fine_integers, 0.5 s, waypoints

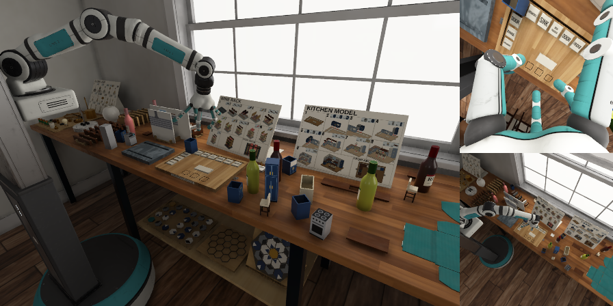R 477 -505 243, 3 27 -96, -40 -88 -26, 70, tips 0 -43 147, 113 -37 129, 25 35 147, -25 35 147, -111 -36 131. Base. Camera -297 -1243 614, 71 54 -45, 58 -81 -6
47662,-50489,24328,-28082,5976,403,7014,0,-4289,14703,11306,-3689,12892,2535,3498,14652,-2536,3488,14661,-11080,-3562,13116,0,0,0

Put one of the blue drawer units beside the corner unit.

47622,-50567,24295,-28070,5973,405,7024,0,-4298,14701,11328,-3705,12870,2533,3508,14646,-2542,3497,14655,-11400,-3661,12785,867,-14495,-9
